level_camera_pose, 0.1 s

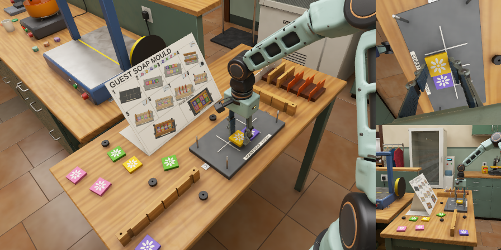R 109 709 651, -1 100 0, -69 -1 72, 52. Base. Camera 774, -7 70 71, 100 10 0
R527677413499600500431499572052 B500500500

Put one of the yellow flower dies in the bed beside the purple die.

R528680412499600500430499572047
